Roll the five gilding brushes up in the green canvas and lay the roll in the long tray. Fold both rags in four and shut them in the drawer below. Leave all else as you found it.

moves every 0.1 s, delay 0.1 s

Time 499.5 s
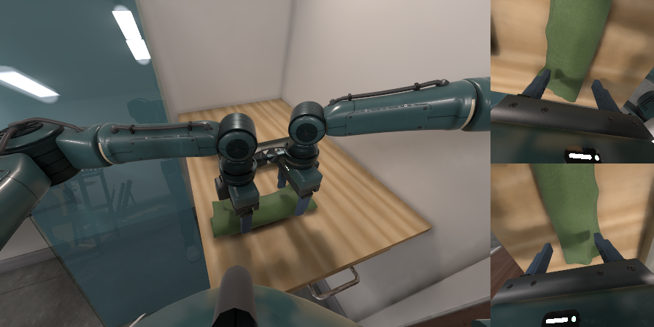C542 R530597327500600500467500594079e598521303 L499597316500600500533500406079e424545308 E498542

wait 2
R500501500 L500501500
R500503500 L500503500
R500505500 L500505500
R500506500 L500506500
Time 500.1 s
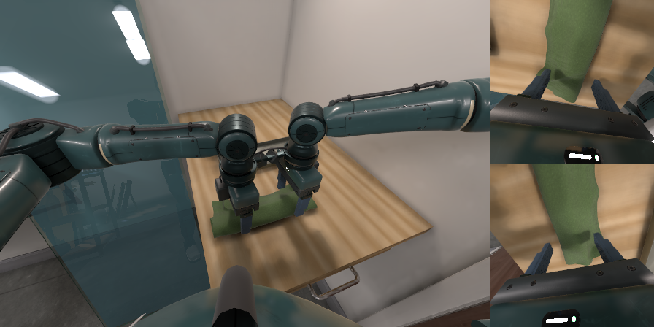C542 R530598327500600500467500594079e598522303 L499598316500600500533500406079e424545308 E498542

R500506500 L500506500
R500506500 L500506500
R500506500500500500497 L500506500500500500497
R500506500 L500506500
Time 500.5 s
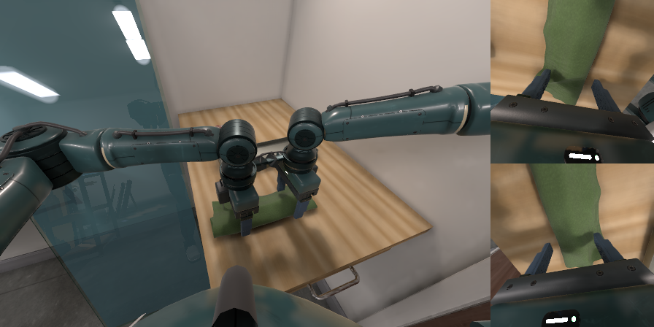C542 R530601327500600500467500594077e598523304 L499600316500600500533500406076e424547308 E498542

R500506501 L500506500e499498500
R500506500 L500506500e499498500
R500506500 L500505500e500501500
R500505500 L500505500
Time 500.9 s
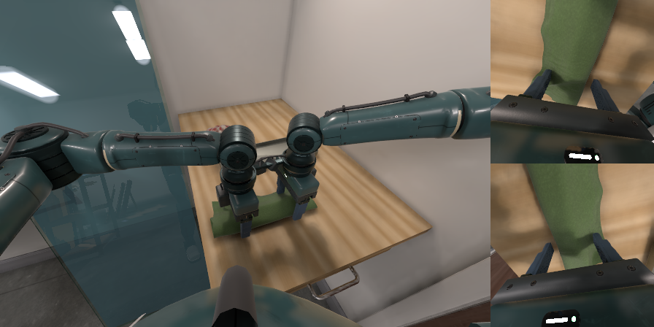C542 R530603327500600500467500594076e597525304 L499603316500600500533500406076e424547308 E498542

R500504500 L500504500
R500503500 L501503500
hold
L500501500
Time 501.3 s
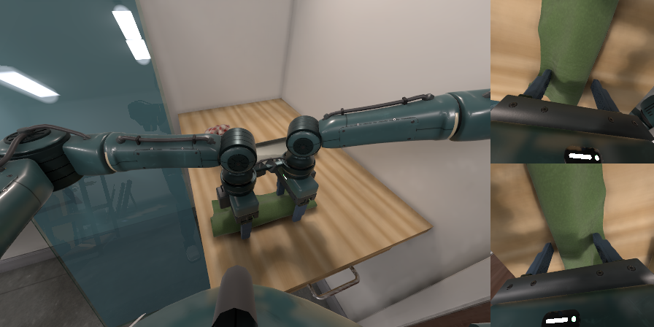C542 R530604327500600500467500594076e597525305 L499604316500600500533500406076e424547308 E498542

hold
hold
hold
R500500500500500500497 L500500500500500500497
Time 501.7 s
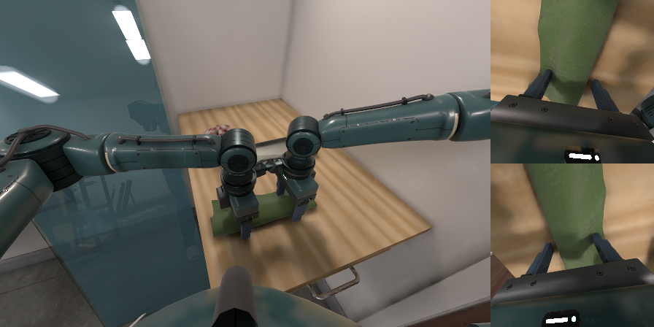C542 R530604327500600500467500594076e597525305 L499604316500600500533500406076e424548308 E498542

hold
R500500500500500500497
L500500500500500500497
R500500500500500500497
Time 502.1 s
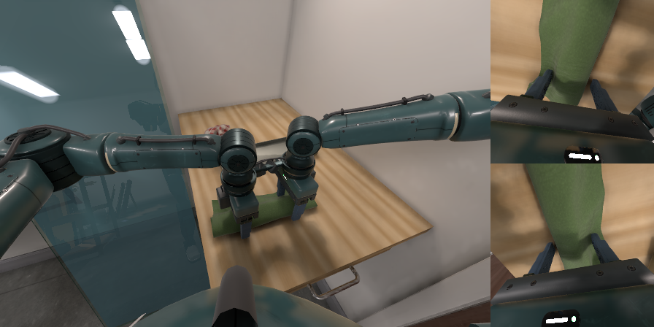C542 R530604327500600500467500594070e597525305 L499604316500600500533500406070e424548308 E498542

L500500500500500500497
R500500500500500500497
L500500500500500500497
R500500500500500500497
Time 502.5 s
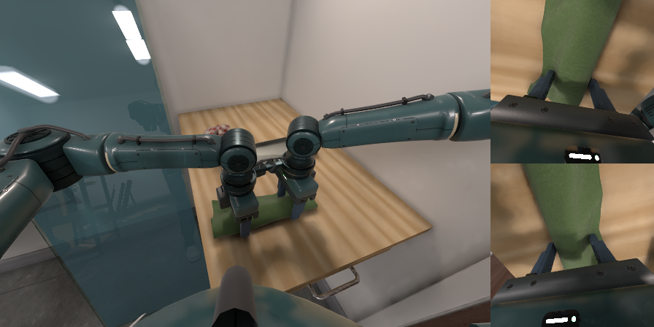C542 R530604327500600500467500594065e597525305 L499604316500600500533500406064e424548308 E498542

L500500500500500500497
R500500500500500500497
L500500500500500500497
R500500500500500500497
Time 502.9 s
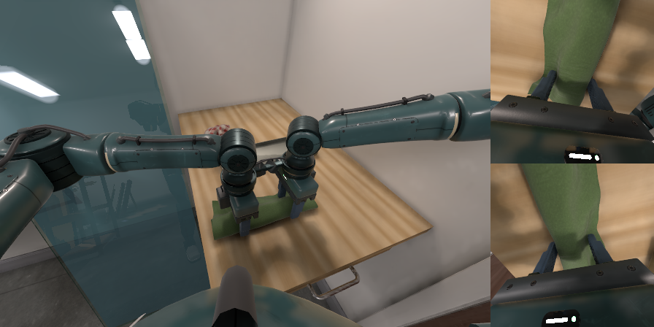C542 R530604327500600500467500594059e597525305 L499604316500600500533500406059e424548308 E498542

L500500500500500500497
R500500500500500500497
L500500500500500500497
R500501500500500500497
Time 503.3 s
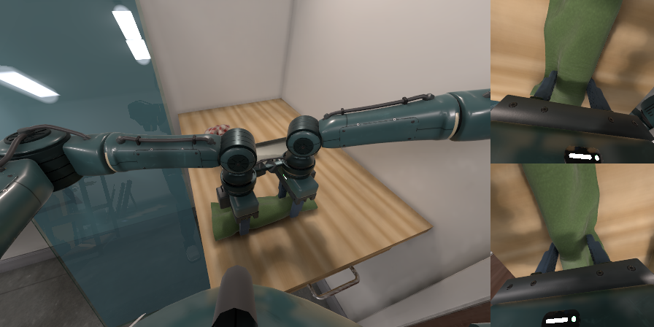C542 R530604328500600500467500594053e597525305 L499604316500600500533500406053e424547308 E498542

L500500500500500500497
hold
R500501500499500500497 L500501500500500500497
hold
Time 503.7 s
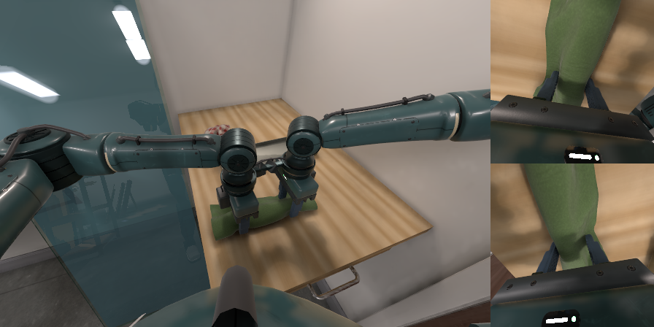C542 R530604328500600500467500594048e597525305 L499604316500600500533500406047e424547307 E498542

R500500500500500500497 L500500500500500500497
hold
R501501500500500500497 L500500500500500500497
hold
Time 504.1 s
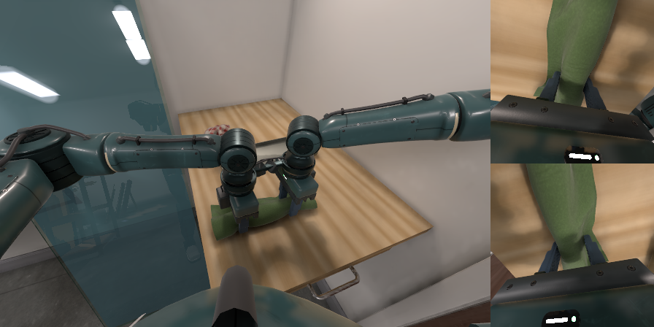C542 R530604328500600500467500594042e597525305 L499604316500600500533500406042e424547308 E498542

R500500500500500500497 L500500500500500500497
R500500500
R500501500500500500497 L500500500500500500497
hold
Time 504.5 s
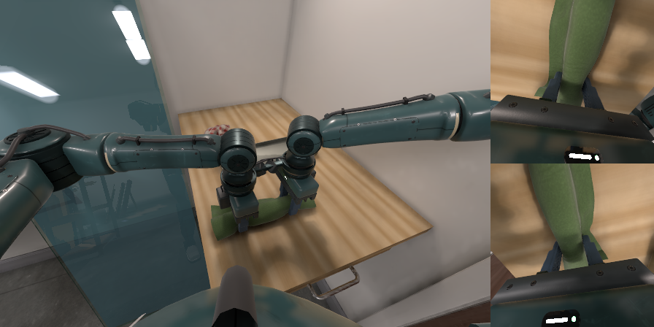C542 R530604328500600500467500594039e597525305 L499604316500600500533500406037e424548308 E498542

hold
L500500500500500500497
hold
hold
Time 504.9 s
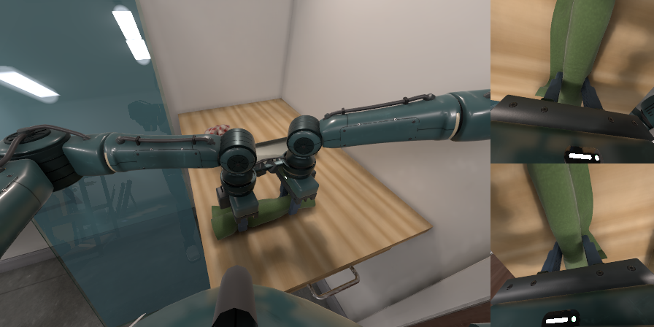C542 R530604328500600500467500594039e597525305 L499604316500600500533500406035e424548308 E498542

R500501500
R500500500 L500500501
R500497501 L500496502
R501493503499500500500 L501492504
R503491507499500500497 L504490508500499499497
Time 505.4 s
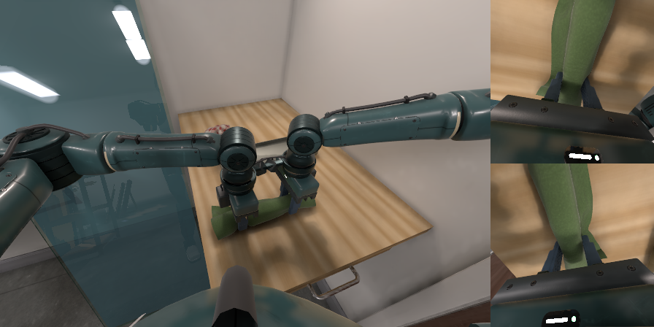C542 R530603328500600500467500594037e598525304 L499602317500600500533500406034e424547308 E498542

R506490511500500500500 L507490512
R508491515 L508491514500500500500
R509493516501500500497 L509493515501500501497
R510494516e502495498 L510494516
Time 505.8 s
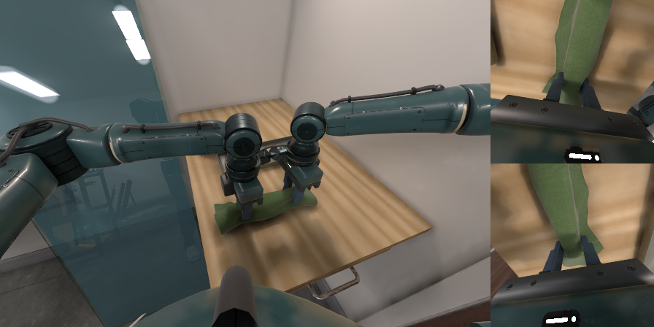C542 R533599333500600500467500594032e599524304 L501599322500600500534500406029e427545308 E498542

R510494516501500500497 L510494516501500500497
R509494516 L510494517
R509496517501500501497 L509496517501500500497
R509498518 L509498518
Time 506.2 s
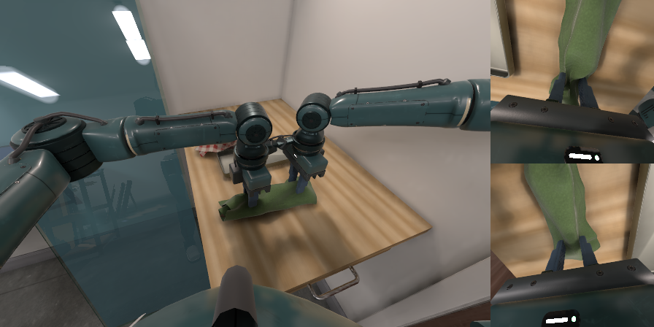C542 R537597340499600501467499594025e600523303 L506597329500600501534501406023e433544310 E498542

R508499518 L508499518501500500500
R505500513 L506500514501500500500
hold
R501500501501500500500
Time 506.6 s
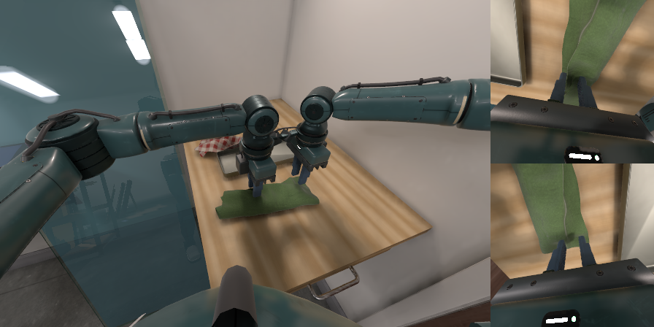C542 R540597346499600501467498594025e600524303 L508597335500600502534502406023e437543310 E498542

R500500500501500500497
L500500500
R500500500500500500505 L500500500500500500503
R499497499 L499497499
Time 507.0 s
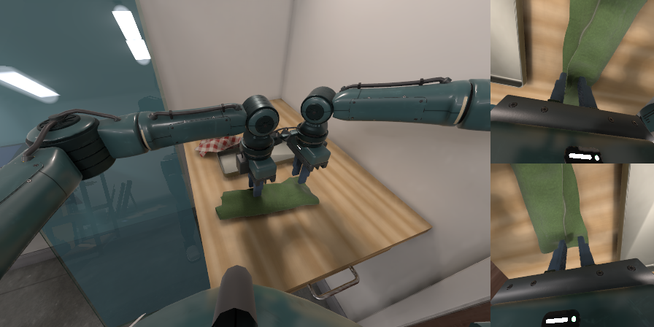C542 R540597346499600502467497594022e600524303 L508597335500600502534502406023e437543310 E498542

R498493498499501500515 L498494498499501500510
R497491495498502499500 L497491497498502500500
R496490494498502499515 L496490496498502500512
R495492492 L495492495499502500500
